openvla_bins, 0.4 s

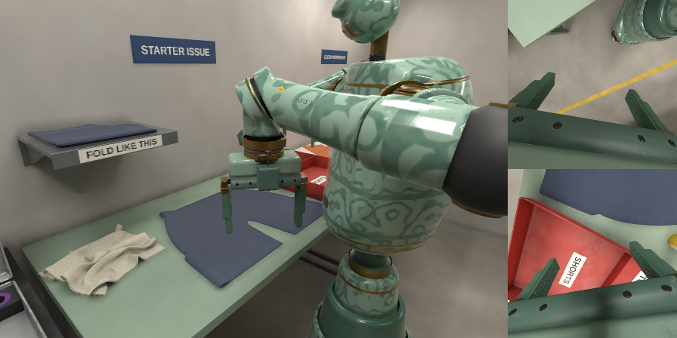R 195 -107 1297, 0 97 25, -100 0 2, 110. L 18 91 516, 1 94 33, 99 -6 13, 110. Base. Camera 554, -1 -95 -32

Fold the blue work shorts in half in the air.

128 128 128 128 128 128 255 128 143 134 128 128 128 255 128 128 128
